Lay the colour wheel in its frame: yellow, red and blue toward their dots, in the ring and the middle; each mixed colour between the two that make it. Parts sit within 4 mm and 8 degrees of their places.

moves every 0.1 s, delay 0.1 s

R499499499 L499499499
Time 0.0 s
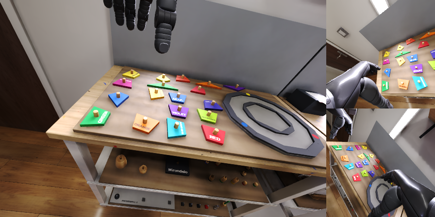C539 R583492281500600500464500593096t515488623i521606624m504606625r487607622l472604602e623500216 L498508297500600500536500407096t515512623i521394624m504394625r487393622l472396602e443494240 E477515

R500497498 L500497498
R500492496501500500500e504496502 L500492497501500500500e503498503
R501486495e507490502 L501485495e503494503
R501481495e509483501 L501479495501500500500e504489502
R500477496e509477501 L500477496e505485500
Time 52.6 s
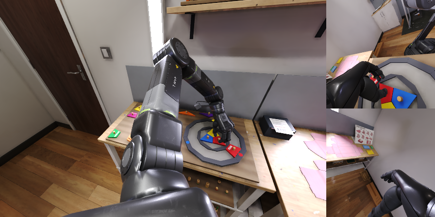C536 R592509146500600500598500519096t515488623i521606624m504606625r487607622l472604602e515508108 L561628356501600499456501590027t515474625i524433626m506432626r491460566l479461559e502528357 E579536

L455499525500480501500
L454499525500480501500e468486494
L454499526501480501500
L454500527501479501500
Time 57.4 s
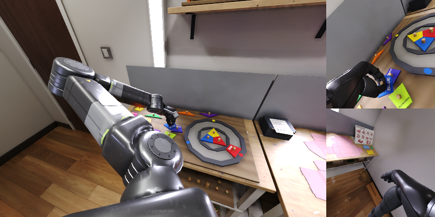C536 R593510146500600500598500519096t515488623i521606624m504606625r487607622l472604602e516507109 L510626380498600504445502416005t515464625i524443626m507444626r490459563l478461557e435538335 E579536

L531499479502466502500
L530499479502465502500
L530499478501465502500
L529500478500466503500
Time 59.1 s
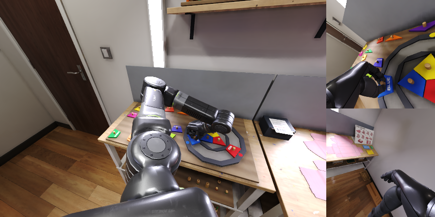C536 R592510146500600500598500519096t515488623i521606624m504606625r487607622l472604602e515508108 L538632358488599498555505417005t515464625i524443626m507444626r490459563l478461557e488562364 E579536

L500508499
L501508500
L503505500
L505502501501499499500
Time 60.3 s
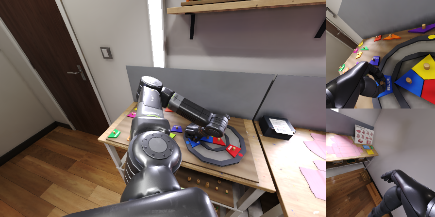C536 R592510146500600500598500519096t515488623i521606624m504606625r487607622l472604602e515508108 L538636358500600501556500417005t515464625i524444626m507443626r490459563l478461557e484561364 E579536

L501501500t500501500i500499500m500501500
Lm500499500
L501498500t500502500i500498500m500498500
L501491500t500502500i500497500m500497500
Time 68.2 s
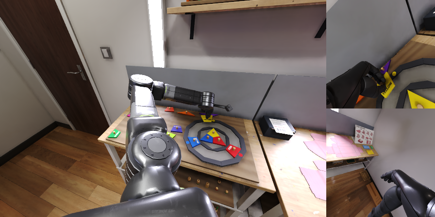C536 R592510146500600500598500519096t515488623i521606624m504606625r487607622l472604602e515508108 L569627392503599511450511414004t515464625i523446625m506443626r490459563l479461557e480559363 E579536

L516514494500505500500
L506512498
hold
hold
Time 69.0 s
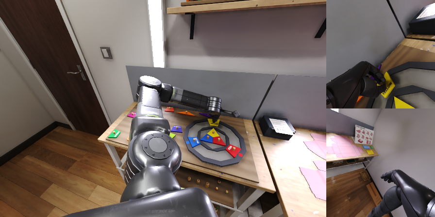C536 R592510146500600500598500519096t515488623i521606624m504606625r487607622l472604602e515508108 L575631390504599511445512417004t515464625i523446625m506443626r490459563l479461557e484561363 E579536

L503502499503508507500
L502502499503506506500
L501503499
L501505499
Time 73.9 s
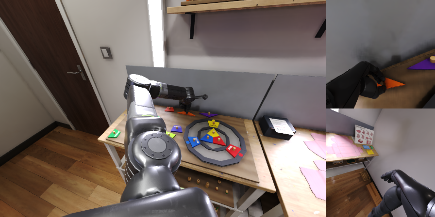C536 R592509146500600500598500519096t515488623i521606624m504606625r487607622l472604602e515508108 L537637423500600500494500400006t515464625i524443626m506443626r490460566l478461559e473558361 E579536

Lt500499499i500506499m500501499
Lt500495498i499502499m500502498
Lm500502498r500500498l501500499
L501496500l501500498
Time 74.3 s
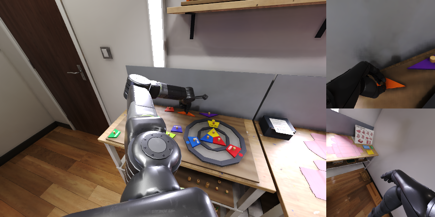C536 R592509146500600500598500519096t515488623i521606624m504606625r487607622l472604602e516508108 L537637423500600500494500400004t515464625i524444626m506444626r490460565l479461559e473558361 E579536

L501490499r500499498
L502481497500501500500
L505474494500503500500
L510474488500506500500
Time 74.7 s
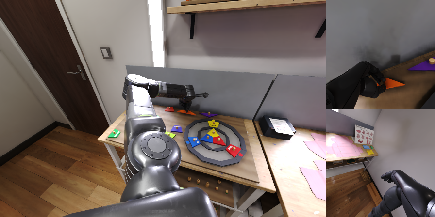C536 R592509146500600500598500519096t515488623i521606624m504606625r487607622l472604602e515508108 L538631422500600500493500400004t515463625i524444626m506444626r490459564l479461558e470557360 E579536

L516480480500510500500
L521489473500513500500
L524495468500516500500
L526498464500518500500
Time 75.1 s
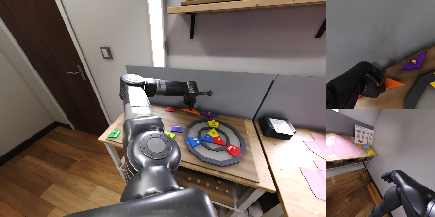C536 R592510146500600500598500519096t515488623i521606624m504606625r487607622l472604602e516508108 L545626412500600500476500403004t515463625i524444626m506444626r490459564l479461558e468556360 E579536

L527499464500519500500
L527499463500519500500e502504501
L527500464499519500500
L527499464499519500500
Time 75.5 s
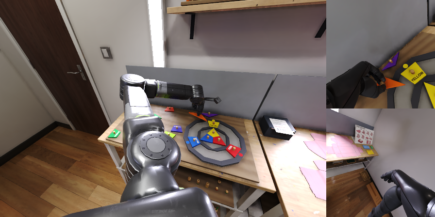C536 R592509146500600500598500519096t515488623i521606624m504606625r487607622l472604602e516507108 L555626398500600500452500413004t515463625i524444626m506444626r490459564l479461558e469557360 E579536

L527499464500519500500
L527499464500518500500
L527500463500518500500
L527500464500518500500
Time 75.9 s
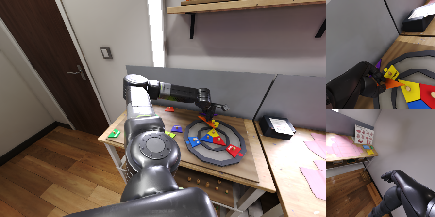C536 R592509146500600500598500519096t515488623i521606624m504606625r487607622l472604602e515507108 L566626383500600500431500428004t515463625i524444626m506444626r490459564l479461558e472557361 E579536

L526499464500519500500
L526500466499518500500
L523503469499516500500
L518508476500512500500
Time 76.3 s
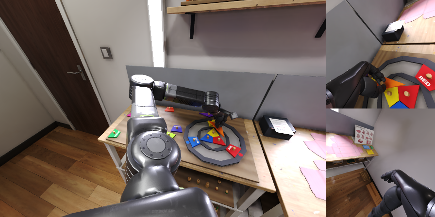C536 R592509146500600500598500519096t515488623i521606624m504606625r487607622l472604602e515507108 L576626370500600500415500447004t515463625i524444626m506444626r490459564l479461558e478559363 E579536

L511515485500508500500
L505515494
L502509498
hold
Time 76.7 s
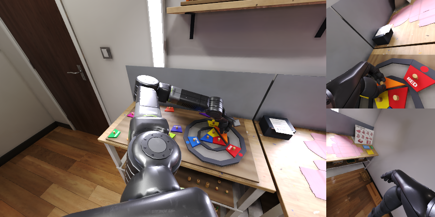C536 R592509146500600500598500519096t515488623i521606624m504606625r487607622l472604602e515508108 L578631366500600500412500453004t515463625i524444626m506444626r490459564l479461558e481560363 E579536

hold
hold
L500501500500500499500
L499503500499500497500
L499506500
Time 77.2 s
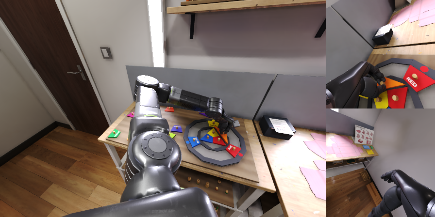C536 R592510146500600500598500519096t515488623i521606624m504606625r487607622l472604602e515508108 L578632366502600499412501453004t515463625i524444626m506444626r490459564l479461558e481560363 E579536

L500506500
L500504500
L498501500
L498501499
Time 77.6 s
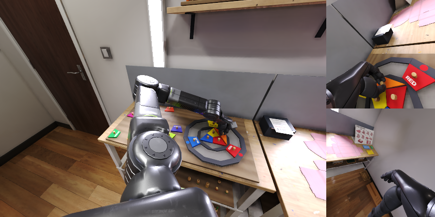C536 R592509146500600500598500519096t515488623i521606624m504606625r487607622l472604602e515508108 L577634366503600499412502453004t515463625i524444626m506444626r490459564l479461558e480560363 E579536

L499501499
L501503499
L502504500
hold
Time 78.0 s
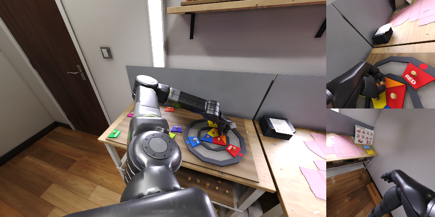C536 R592509146500600500598500519096t515488623i521606624m504606625r487607622l472604602e515508108 L577635366503600499412502453004t515463625i524444626m506444626r490459564l479461558e481560363 E579536

hold
hold
L501500500t501497499m500502499r500500499l500500499
L501501500t500499500i500501500m500501500
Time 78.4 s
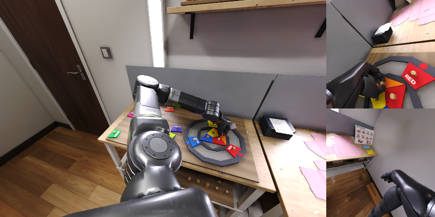C536 R592509146500600500598500519096t515488623i521606624m504606625r487607622l472604602e515508108 L577635366503600499412502453004t515463625i524444626m506444626r490459563l479461557e481560363 E579536

L501500500t500501500i500499500m500499500r500500501l500500501
L501498500t500501500i500498500m500498500r500500501l500500501
L501491500t500502500i500498500m500498500
L500484500t500503500i500497500m500497500
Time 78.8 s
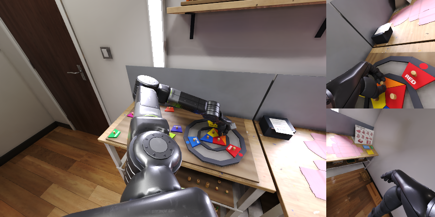C536 R592509146500600500598500519096t515488623i521606624m504606625r487607622l472604602e515508108 L577634366503600499412502453008t515465625i524442626m506442626r490459564l479461558e481560363 E579536

L493480503t500505500i500494500m500495500
L484482507t500508500i500491500m500491500r500500501l500500501
L469488516500499500500r500500502
L457494524l500500501e459491488
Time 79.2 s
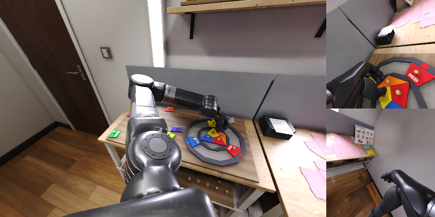C536 R592510146500600500598500519096t515488623i521606624m504606625r487607622l472604602e515508108 L571628369503600499412502453024t515472625i524434626m506434626r490459565l478461559e473557361 E579536

L449498528500499501500e453490484
L448499527500499501500
L448500528500498501500l501500501
L448500528
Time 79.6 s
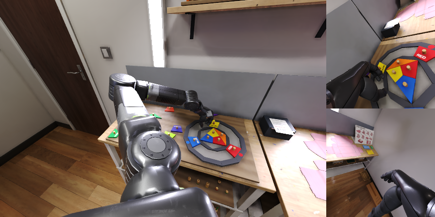C536 R592509146500600500598500519096t515488623i521606624m504606625r487607622l472604602e516508108 L550627380502600499413502451026t515474625i524432626m506432626r490459566l479461559e456552355 E579536

L449499528
L448499528500499501500e471491480
L448499528
L449500527500499501500
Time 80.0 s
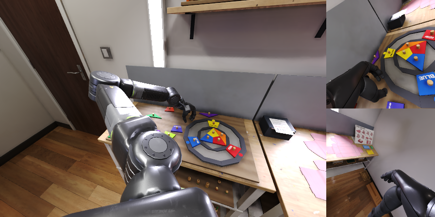C536 R592510146500600500598500519096t515488623i521606624m504606625r487607622l472604602e516507108 L529627392502600499414501450026t515474625i524432626m506432626r490459566l479461560e444548347 E579536

L448500527501498501500
L449499527
L449499527
L448499528500499501500
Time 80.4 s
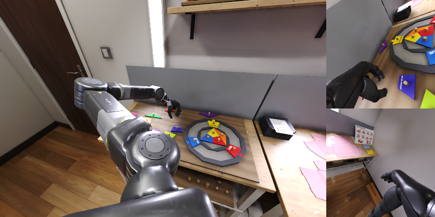C536 R593510146500600500598500519096t515488623i521606624m504606625r487607622l472604602e516507108 L508627403502600500415501448026t515474625i524432626m506432626r490459566l479461560e436553340 E579536

L448500528
L449500527500499501500
L453505524500499501500
L458510522
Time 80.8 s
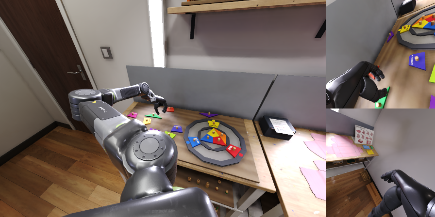C536 R593510146500600500598500519096t515488623i521606624m504606625r487607622l472604602e516507108 L487628414501600499416500446026t515474625i524432626m506432626r490459566l479461560e433560337 E579536

L470513516
L480512511501499501500
L491506505
hold
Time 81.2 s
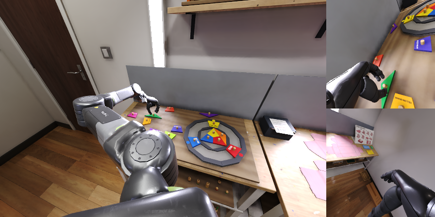C536 R593510146500600500598500519096t515488623i521606624m504606625r487607622l472604602e516507108 L478633419501600500416500446026t515474625i524432626m506432626r490459566l479461560e434566337 E579536

hold
hold
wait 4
L502498500
hold
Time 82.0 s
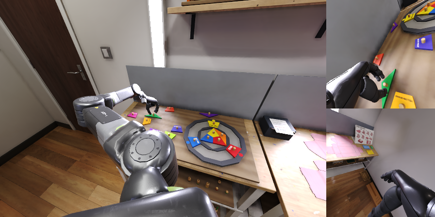C536 R593510146500600500598500519096t515488623i521606624m504606625r487607622l472604602e516507108 L478633419500600500416500446026t515474625i524432626m506432626r490459566l479461560e434566337 E579536

hold
hold
L501507500t500493500i500507500m500506500
L501514500
L501514501i500507499m500506499
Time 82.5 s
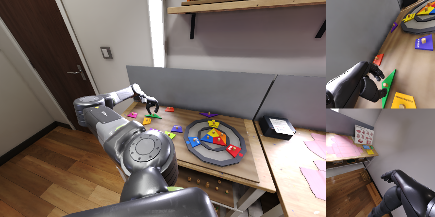C536 R593510146500600500598500519096t515488623i521606624m504606625r487607622l472604602e516507108 L478635419500600500416500446020t515471625i524436626m506435626r490459566l479461560e434567338 E579536

L501508500t500494499i500507499m500506499
Lt500494500i500506500m500505500
L501500499t500495500i500505500m500504500
Lt500497500i500501500m500505500
